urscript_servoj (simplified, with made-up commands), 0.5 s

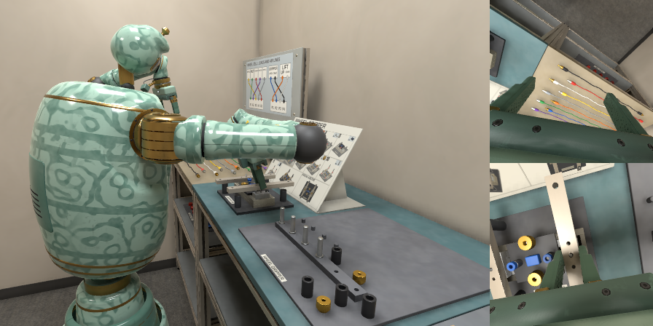R joints 98 42 -86 128 -150 121 63, 452 -165 83, 29 -11 -95, -35 -94 0, 24. L joints 156 69 -107 127 158 -123 101, 379 299 273, 21 0 -98, -1 100 0, 110. Torso joints 252. Base. Camera -214 -864 388, 63 74 -24, 76 -65 0
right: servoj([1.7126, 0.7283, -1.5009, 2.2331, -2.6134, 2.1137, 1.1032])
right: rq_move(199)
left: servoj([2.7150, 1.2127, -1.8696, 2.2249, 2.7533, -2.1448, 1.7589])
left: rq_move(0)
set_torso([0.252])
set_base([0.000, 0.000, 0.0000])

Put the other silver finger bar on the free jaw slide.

right: servoj([1.6874, 0.7260, -1.5144, 2.2314, -2.6369, 2.0952, 1.1169])
right: rq_move(254)
set_base([0.000, 0.000, 0.0002])
